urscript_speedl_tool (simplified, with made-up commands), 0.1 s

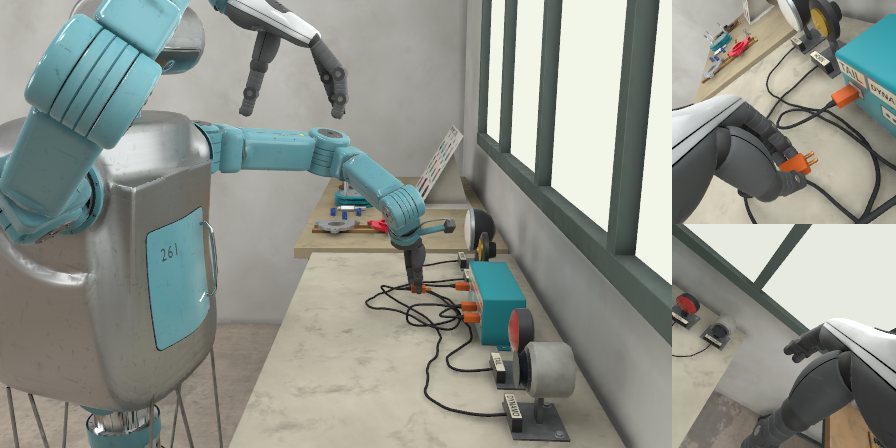R -55 55 825, 0 100 0, 97 0 -23, 96, tips 15 -12 123, 21 106 124, 4 106 125. L 165 463 1331, 14 99 0, -2 0 -100, 14, tips 14 -28 125, 20 -57 126, 4 -58 125. Base. Camera 533, 0 24 97, 100 2 0

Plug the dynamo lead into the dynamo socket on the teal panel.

right: speedl(in_tool([0.000, 0.000, 0.000, 0.00, 0.00, 0.00]), a=5)
right: rq_move(0)
right: set_thumb([0.000, 0.000, 0.000])
right: set_index([0.000, 0.000, 0.000])
right: set_middle([0.000, 0.000, 0.000])
left: speedl(in_tool([0.072, 0.005, 0.036, 0.04, 0.04, 0.04]), a=5)
left: rq_move(255)
left: set_thumb([0.000, 0.000, 0.000])
left: set_index([0.000, 0.000, 0.000])
left: set_middle([0.000, 0.000, 0.000])
set_base([0.000, 0.000, 0.00])
